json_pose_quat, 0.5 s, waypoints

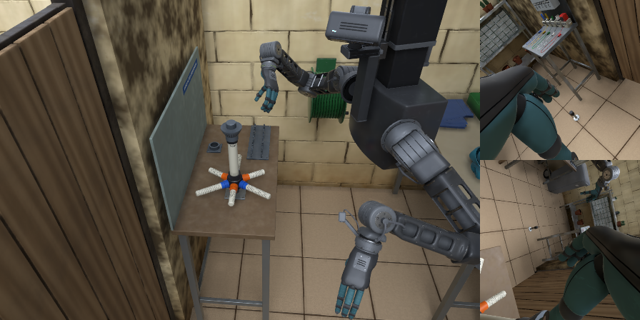R 384 -289 1276, 52 13 -85, -23 97 1, 86, tips 15 -4 124, 21 97 126, 4 97 125, -12 98 122. L 345 529 1163, 5 1 -100, -60 -80 -3, 96, tips 15 12 123, 21 -106 124, 4 -106 125, -13 -107 122. Base. Camera 679 1019 2054, -11 -77 -62, -98 18 -4
{"right": {"position": [0.384, -0.289, 1.276], "rotation": [0.276, -0.109, 0.954, 0.036], "gripper": 0.086, "thumb": [0.015, -0.004, 0.124], "index": [0.021, 0.097, 0.126], "middle": [0.004, 0.097, 0.125], "ring": [-0.012, 0.098, 0.122]}, "left": {"position": [0.345, 0.529, 1.163], "rotation": [0.011, -0.948, 0.317, -0.022], "gripper": 0.096, "thumb": [0.015, 0.012, 0.123], "index": [0.021, -0.106, 0.124], "middle": [0.004, -0.106, 0.125], "ring": [-0.013, -0.107, 0.122]}, "base": [0.000, 0.000, 0.000]}

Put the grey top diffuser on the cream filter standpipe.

{"done": true}
